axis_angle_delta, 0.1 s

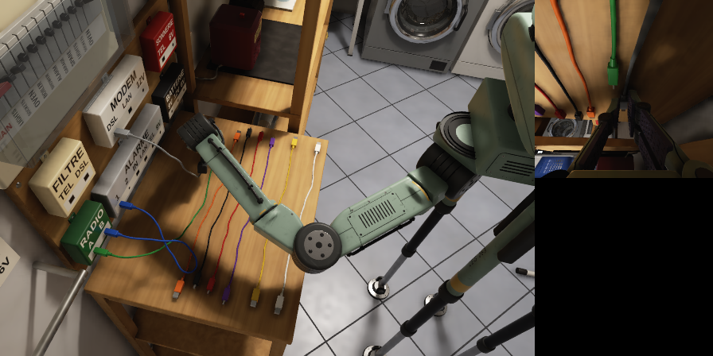R 818 -74 27, 10 -56 -82, 98 17 1, 12. Base. Camera 540 638 873, 9 -60 -79, -97 -22 6

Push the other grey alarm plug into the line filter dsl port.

position: 0.0 0.1 0.5; rotation: 0.10 -0.53 0.84 0.1; gripper: 0.0
base: 0.0 0.0 0.0
